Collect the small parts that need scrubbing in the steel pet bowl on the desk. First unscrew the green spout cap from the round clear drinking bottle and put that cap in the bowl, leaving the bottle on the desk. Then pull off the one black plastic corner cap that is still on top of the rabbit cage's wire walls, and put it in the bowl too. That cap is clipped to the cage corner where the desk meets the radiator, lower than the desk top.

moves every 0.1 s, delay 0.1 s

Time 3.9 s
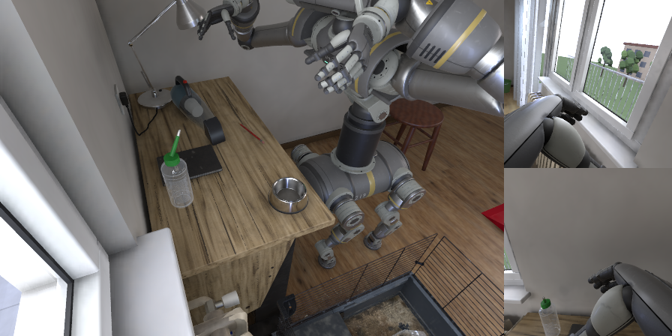C543 R473577481505563422404482480081t513490603i518589604m503590605r489590602l476588586e495612576 L529555372417555491496510599081t513510603i518411604m503411605r489410602l476412586e626565361

hold
R502495501e503493504 L502495501
R504485501499500501500e509479509 L505486502499500501500e509484506
R505475502499500502500e514468511 L507476503499500502500e516469510
R504471502e515465509 L505472502e518458514
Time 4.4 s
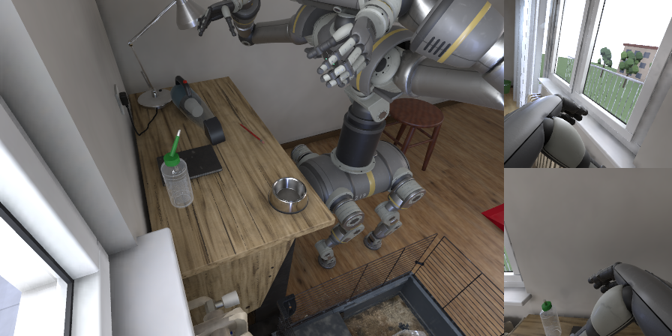C543 R475571482503562422404480480081t513490603i518589604m503590605r489590602l476588586e498604578 L530549373416554491496511599081t513510603i518411604m503411605r489410602l476412586e629558363

R501474501e513468505 L501474500e516454515
R497480499e512473503 L496479499e512457513
R495487498501500499500e513478503 L494486498501500499500e508461510
R495497498501500499500e512484503 L494496498e503471506
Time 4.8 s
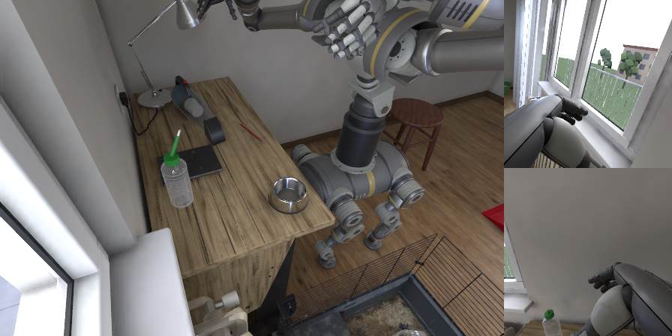C543 R474561482504563422404481480081t513490603i518589604m503590605r489590602l476588586e504592580 L530540373417554491496511599081t513510603i518411604m503411605r489410602l476412586e635539369

R496503498e507494503 L495502498500500499500e499487502
R497504498500500499500 L496504498
R498501499
hold
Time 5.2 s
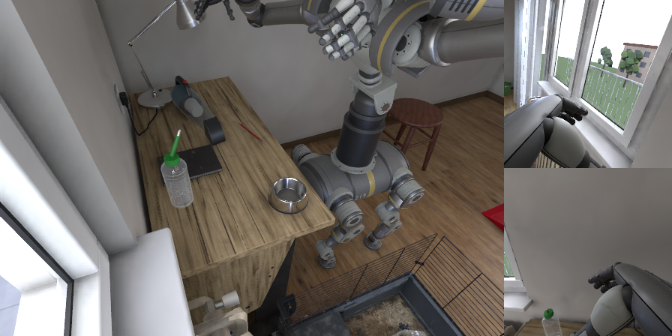C543 R473563481505563422404482480081t513490603i518589604m503590605r489590602l476588586e506590581 L528541372417556491496511599081t513510603i518411604m503411605r489410602l476412586e635536369

hold
hold
Li501500500r500509501l500502501
Lm501500500r500536496l502520506
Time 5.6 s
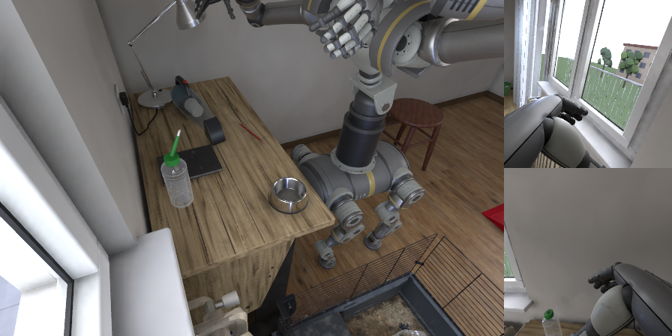C543 R473562481505563422404482480081t513490603i518589604m503590605r489590602l476588586e506590581 L528541372417555491496511599081t513510603i518411604m503411605r489412602l476413586e635536369

Li502500500m502500500r502554473l505545497
Lr502545457l506552474
Lr502522461l504534460
hold
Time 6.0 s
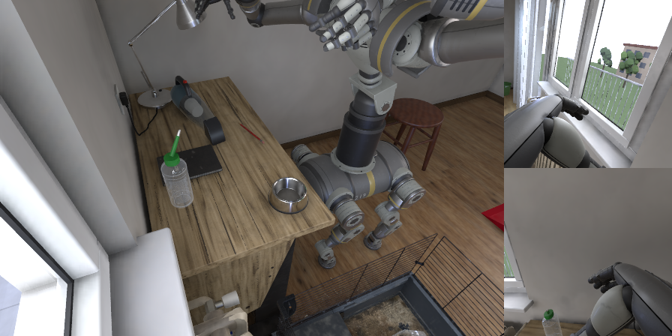C543 R473562481505563422404482480081t513490603i518589604m503590605r489590602l476588586e506590581 L528540372417555491496511599081t513510603i520411604m505411605r491467564l482468566e635536369

Ll500500486
Li500501501r500499496l500500496
R498503497 L500504499501503499500t500497501i500506501m500504500l500500498
R494509493499498499500 L499511496502506497500t500493501i500509501m500507500
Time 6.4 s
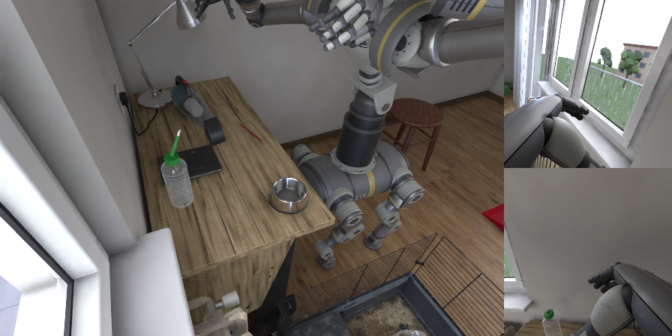C543 R473562481505563422404482480081t513490603i518589604m503590605r489590602l476588586e506590580 L528541372417556492498510599081t513510603i520413605m505411605r491466557l482468551e635538369

R491517487498495499500 L498521493504513495500t500490501i500510500m500510500
R487524482496493500500 L496530493505521494500t500494501i500502499m500502500
R485529477495493501500 L490536496506527495500t500484502i500505500m500509500r500500498l500500499
R485532475493493501500 L485539498507529497500t500499500i501500500m500502500r500500499e473592487
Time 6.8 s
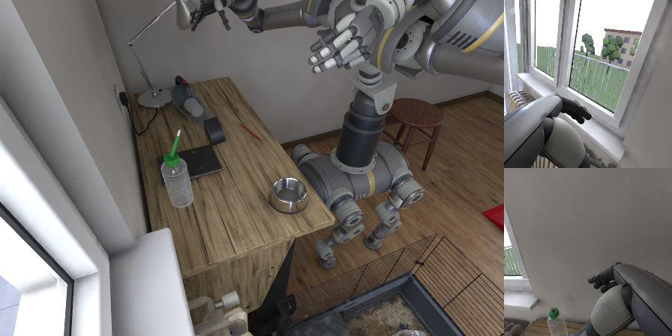C543 R468572474512559420406481472081t513490603i518589604m503590605r489590602l476588586e505598577 L527553371423561519526503597067t513500605i520422606m505419605r491466556l482467550e631566361

R484534475492494501500 L482541499508529499500t500499499i500502500m500504500e475583498
R483538473490496502500 L479547498507529502500m500501500r500500501l501500500e479575508
R483543469488497503500 L472553497507529506500t500489500i499506500m500508499r501500500
R483546466487500503500 L467556497505525508500t502468496i499517499m500517497r500500498l501500498
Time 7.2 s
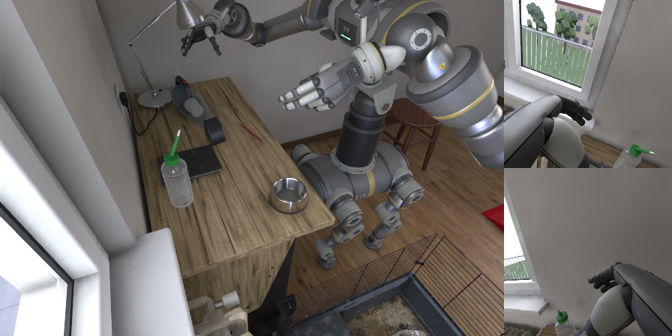C543 R461587462516547413409474468081t513490603i518589604m503590605r489590602l476588586e508611569 L517572372438555556564494577060t513497605i520424606m505424605r492466555l482467550e622597363

R484546466488503502500 L463554500502520509500t500501500i500499500m500499500r500500501l500500501
R486544465490505501500 L458549504498515508500r500500501l500500501
R488544464492507499500 L453545507496512507500
R489543462495508497500 L448539509494510504500
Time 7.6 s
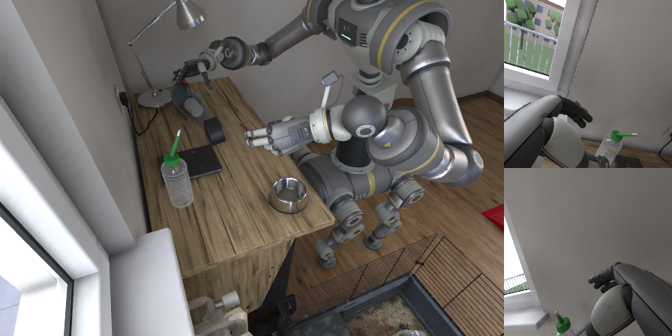C543 R455606447510534406408468479081t513490603i518589604m503590605r489590602l476588586e513627554 L500593374448549570581503558058t513495605i520425606m505424605r492466556l482467550e610613368

R489542462498509495500 L445535511493508502500
R487542463500509493500 L442530511492506500500
R487543465500510491500 L441528511492506498500
R487545468500510488500 L440525511492506495500
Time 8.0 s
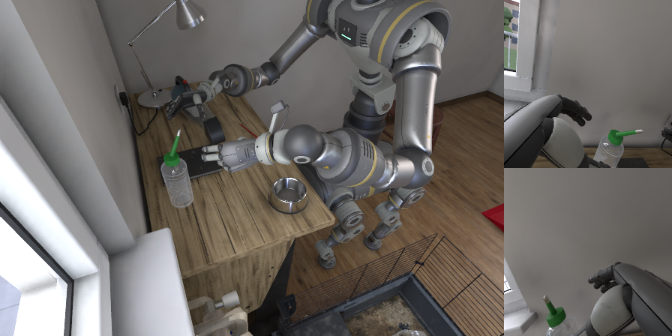C543 R449624431501531405403477491081t513490603i518589604m503590605r489590602l476588586e520637532 L476607379456556570587509548062t513498605i520424606m505424605r492466556l482467550e587617374

R489547472500510486500 L441525512492506492500
R492543479500508487500 L446522512493505491500
R495537485500507489500 L455519512494505491500
R496526491499505492500 L468513510496504493500
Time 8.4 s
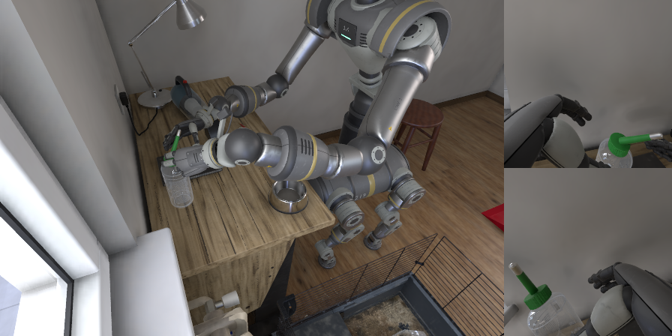C543 R445643421495531405400496503081t513490603i518589604m503590605r489590602l476588586e526640516 L453617384469568567592503539062t513498605i520424606m505424605r492466556l482467550e562610382

R499516494499503495500 L480508507497502495500
R499507498500502498500 L491505503
R500502499
L500500499500500500500
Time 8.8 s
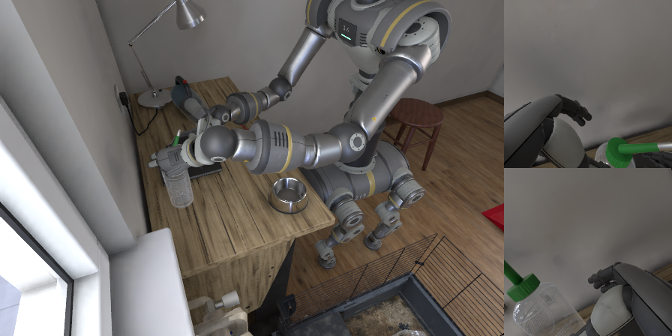C543 R445647420494531405400500507081t513490603i518589604m503590605r489590602l476588586e528640513 L448620386474571566593500538062t513498605i520424606m505424605r492466556l482467550e556607385

R500500500
hold
R500501499 L500501501t500499500m500502500
R500504494 L500503503m500501500
R500508489 L498506507t500486500i500505500m500507500r500500499l500500499
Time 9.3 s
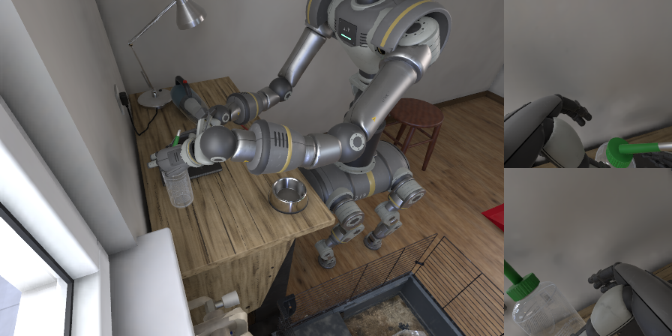C543 R444648419494531405400500507081t513490603i518589604m503590605r489590602l476588586e528640512 L448620386474571566593500537061t513497605i520424606m505424605r492466556l482467550e556607385

R500512481 L496510512t500499500i500500499m500501500r499500500l500500499
R500515475500499500500 L495514516t500500499i500502500m500501500l500500499
R499513473e490488481 L494516516500500501500t500505500l500500501
R499511475e490487481 L494515515t500502500i500501500l500500501
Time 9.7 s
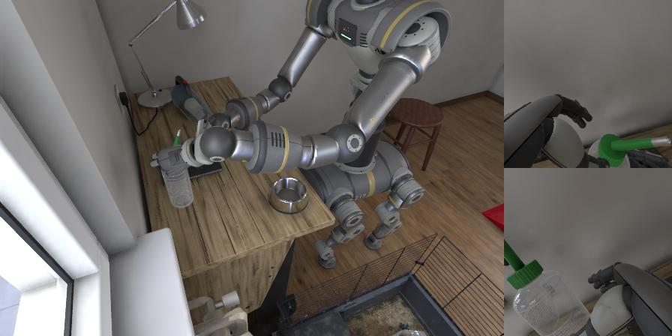C543 R444653411495531405400500506081t513490603i518589604m503590605r489590602l476588586e525636505 L446624391474571566593500537055t513494604i520426605m505427605r491466555l482467549e555611387

R499509476e493485478 L494514514
R499507476e495483475 L495512512
R499506481e496485479 L497509509
R499505487e497489485 L498507506
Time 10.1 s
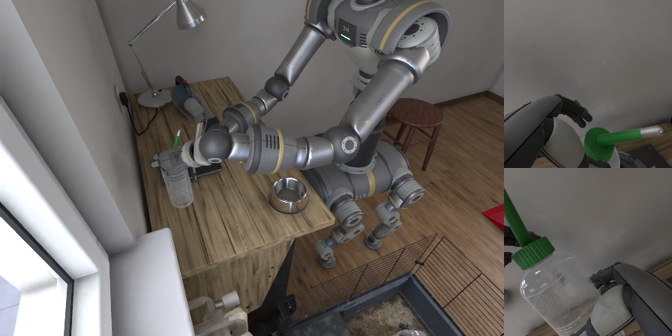C543 R444656400495531405400500506081t513490603i518589604m503590605r489590602l476588586e522630495 L444630397473570566593501537056t513495605i520426605m505427605r491466556l482467550e554613390

R500502494e498494493 L499503503
hold
R500499500
hold
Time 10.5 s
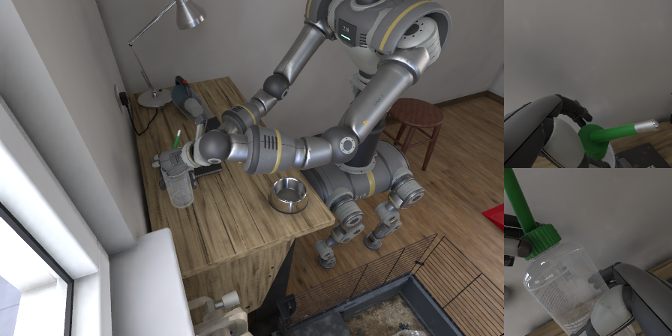C543 R444657398495531405400500506081t513490603i518589604m503590605r489590602l476588586e522628494 L444631398473570566593501537056t513495605i520426605m505427605r491466556l482467550e554614391

Rt500502501i500498501m500498500r500498500l500499501 Lt500499500i500502500m500502500
Rt500505501i500495501m500495500r500495500l500497502 Lt500496500i500505500m500505500
Rt500504501 Li500505500
Rt500504500i500495500m500495500r500495500l500497502 Lt500496500i500505500m500505500
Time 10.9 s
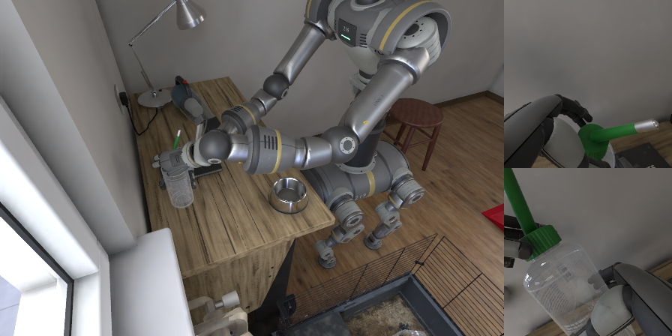C543 R444657398495531405400500506081t513493604i518585605m503587605r490586602l476586587e522628494 L444631398473570566593500537051t513493605i520429605m505430605r491466556l482467550e554614391

Rt500506500i500495500m500495500r500495500l500497502 Lt500496500i500505500m500505500
Ri500495500m500495500r500495500l500496502 Lt500496500i500505500m500505500
Rt500506500i500495500m500495500r500495500l500496502 Lt500496500i500505500m500505500
Rt500506500i500498500m500495500r500495500l500496502 Lt500496500i500505500m500505500
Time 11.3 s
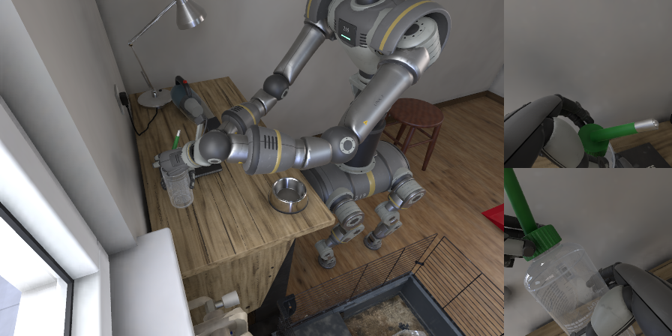C543 R444657398495531405400500506069t513499604i518580605m503581605r490581602l476581589e522628494 L444631398473570566593500537041t513489605i520435605m505436605r491466556l482467550e554614391

Rt500501500i500501500m500495500r500495500l501496502 Lt500496500i500505500m500505500
Rt500504500i500499500m500499500r500499500l501495502 Lt500500499i501500500m500501500
Rt501525500i500487501m500495500r500497500 Lt501479496i499509498m500509497r500500499l501500499
Rt503546491i499475499m500489499r500494500 Lt504460485i498518494m499518492r501500497l501500498
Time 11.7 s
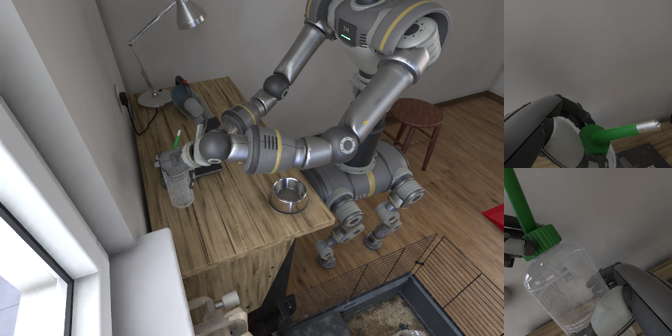C543 R444657398495531405400500506065t513500604i518577605m503578605r489579602l477576591e522628494 L444631398473570566593500537037t513487604i520438605m505438605r491466556l482467550e554614391

Rt505558481i499469496m500484498r500491500l500497501 L500500500500499500500t506449473i497526490m499526487
R500500500m500484498l500496501 L500500500500495500500t507451474i497526490l501500498
Rt505555479i500468494m500482497r501490500 L501500499500490500500t507451473i497528489m500527487r500500498l501500498
Rl500495501 L502501499500486499500i498529489r500500498
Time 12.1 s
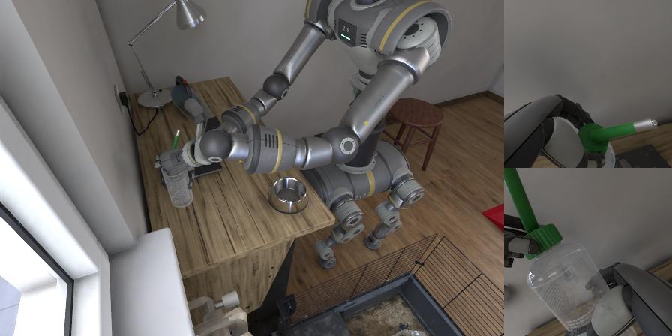C543 R444657398495531405400500505059t513505605i517575605m503577605r489578602l477576591e522628494 L444631398469570564590501544033t511484604i517439605m503438605r492466553l483467548e556615390

Rr501490500 L502502499500484499500r500500498l500500498
Rl500494501 L502503500500482499500
L502503500499480500500t512451473r499500498l500500498
L502504499499479500500
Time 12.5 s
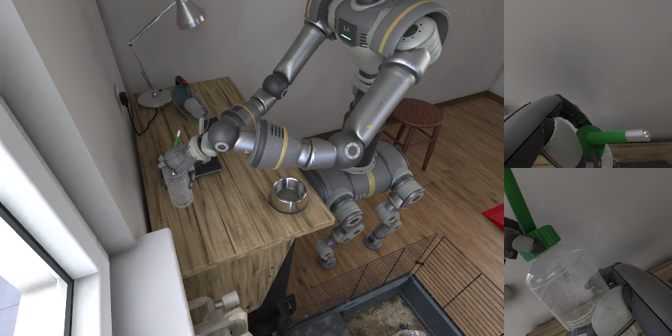C543 R444657398496531405400500504058t512505604i518574605m503576605r490578602l477576591e521628494 L444630399455571555578500563032t505483603i515439605m503438605r492466551l483467546e559619391

L502504499500478500500m501529486r500500498l500500498
L501504499500477500500
L501504499499476500500
L501504500499473499500t517452473m501529485r500499499l500499499
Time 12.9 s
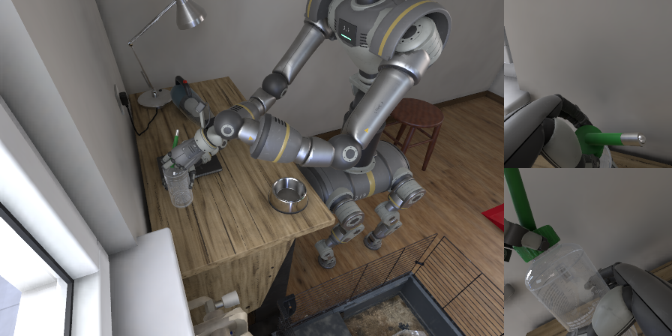C543 R444657398496531405400499504058t512504604i519574605m503576605r490578602l477576591e521628494 L444630399441570540556500583032t506484603i515440605m503438606r492466549l482467544e559625397

L502504501499470499500
L502503503500466500500m501527486e485505526
L502503504500463500500m501526488r499499499l500499500e479496524
L501502504500461499500e473491530
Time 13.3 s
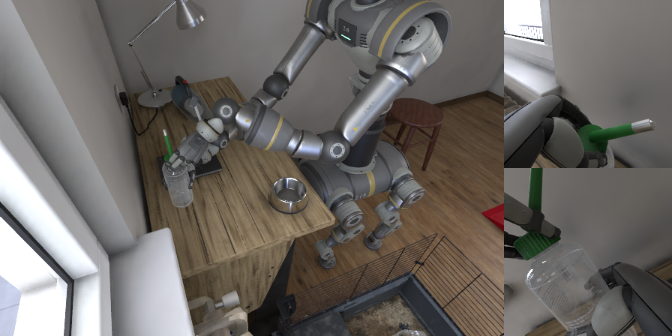C543 R444657398495531405400499505058t513504604i518574605m503576605r490577602l477575591e522628494 L444631398430570509513501599033t514485604i515440605m504440604r492465548l482466543e553626407

L501502505501461499500e468486537
L500503506501461499500e465479538
L499503506501463499500t506450472m503524489r500499499l500499499e464468531
L499503506501468499500e467463522
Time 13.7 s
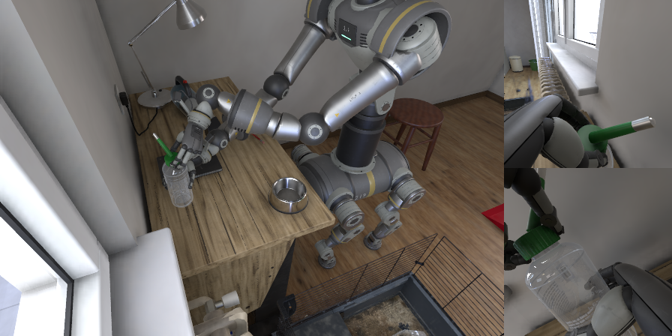C543 R444657398495531405400499505058t513504604i518574605m503576605r490577602l477575591e522628494 L444630398435570470460502591032t514485604i514440605m500441604r491465547l482465543e539618421

L500503504501476500500e474465516
L501503502502486500500t505450472e486478510
hold
hold
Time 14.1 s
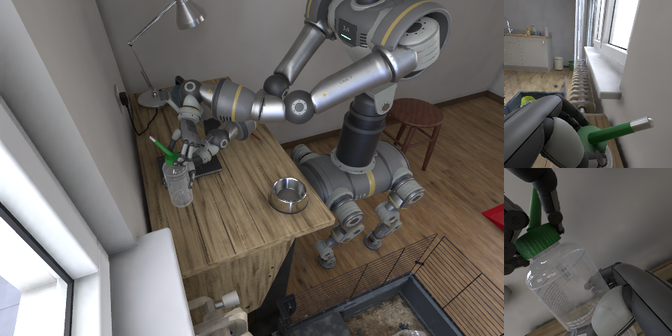C543 R444657398494531405400499506058t513504604i519574605m503576605r490577602l477575591e522628494 L444630398444570456440502580032t513485604i513441604m498441604r491464547l481464542e532607426

Rt506555479i498471495r500490500l500493501
L499501500500500500500
Lt504450472
Rm501484498l500495501 L500501500
hold
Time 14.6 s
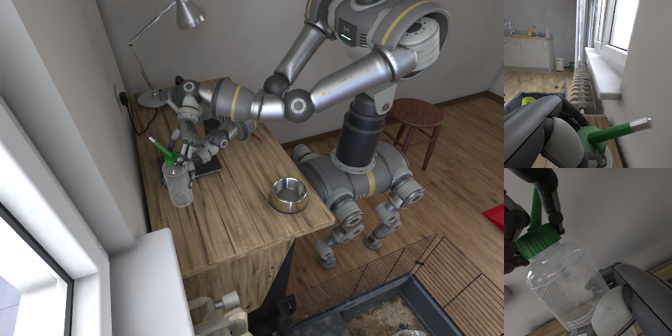C543 R444657398494531405400499506058t513504604i517574605m503576605r490577602l477575591e522628494 L444630398444569455440503580032t512485604i513440604m498441604r491464547l481464542e532607426

L500500500500500500500
hold
Lt504450473m506524489
hold
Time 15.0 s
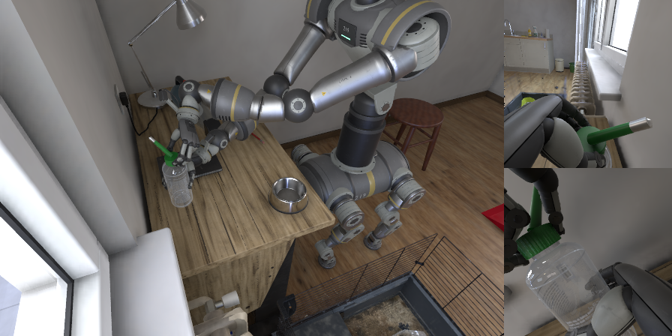C543 R444657398494531405400499506058t513504604i517574605m504576605r490577602l477575591e522628493 L444630398444569455440504580032t511485604i513440604m498441604r491464547l481464542e532607426

Lt503450474
L501501500501500500500t500473493i502514497m499513496
L502503501502500500500t501500500i498500500m494501500
L503504501503500499500i498499500m494500500e502502495
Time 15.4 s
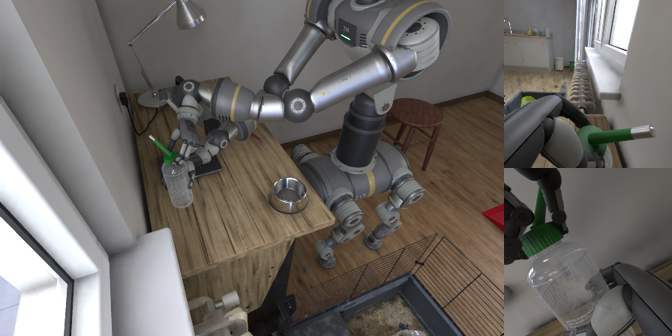C543 R444657398494531405400499506058t514504604i517574605m504576605r489577602l476574591e522628493 L444630398443569456440502580034t509486604i516441605m505440605r491464547l481464542e532607426

Lt501500500i497498500e501500493
Rm500484498l502496501 Lm499499500
L500502501500501500500t500499500i499498500m499498500
L500501501t499501499i500495500m499494500r500500501l500500501e501498495
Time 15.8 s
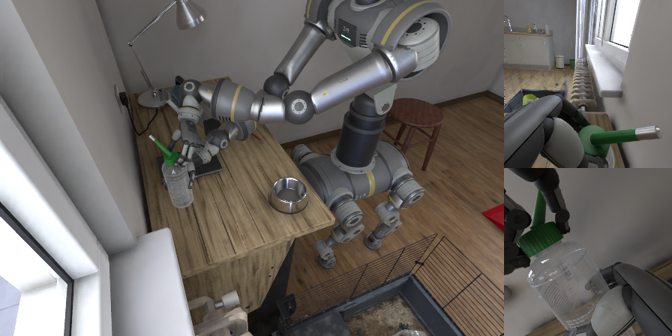C543 R444657398494531405400499506058t514504604i517574605m504576605r489577602l477574591e522629493 L445631399444571457440501580039t512490605i513439605m500439605r491464547l481464542e532607424

Lt499505499i503490500m501488500r500501503l500501503e500496494
Rt503554479l501495501 L500500498500506500500t500507499i504487500m503485500r500503504l501502505e505501485
L501500498501514500500t500506500i504489500m504490500r500501505l501503504e514510472
L501500496501525500500t501502500i504494500m504497500l501501504
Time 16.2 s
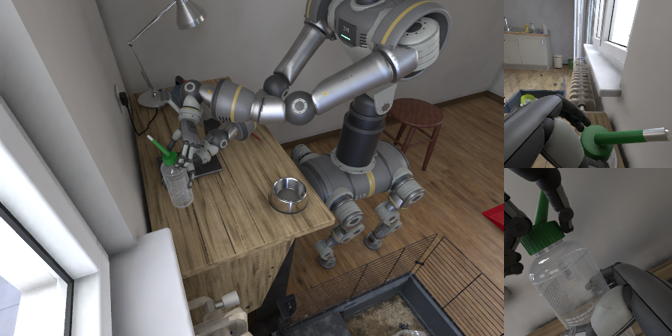C543 R443657398494531405400500506058t516505604i517575605m503576605r489576602l477573591e522628493 L444631399441570461445501584057t512496604i515427605m502426605r491466550l482466546e535608417

L501500496501534500500t501499500i503499500m503502500r500500502l500501503
Rt501554480i500469495l502496501 L501500496500541500500t500498500i503501500r500500502
L500499495500546500500i502502500
L499499495501549500500i501502500r500500502
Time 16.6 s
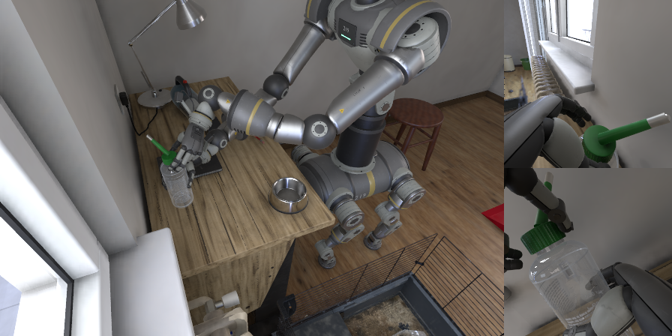C543 R444657398495531405400500506058t516505604i517575605m503576605r489576602l477573592e522628494 L444631398430571496494500600058t513496604i519425605m505426605r492466553l482468549e550616398

Rt500554480 L498499495501550501500e534491455
L498500496501547501500e524482462
L497499496501541501500r500500501e513477472
L496498497501535501500
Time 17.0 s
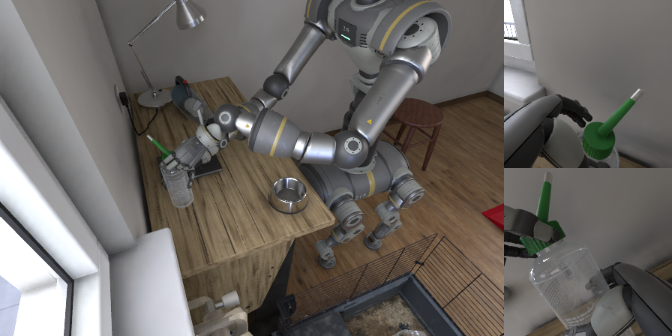C543 R444657398495531405400500506058t515505604i517575605m503576605r489576602l477574592e522628494 L445632398444572542559500580057t512496604i520426605m505426605r492466555l482468550e561610382

Rt499554480l503496501 L497498497501530500500
L497499497501527500500
L497499498500525501500
L497499500500518501500
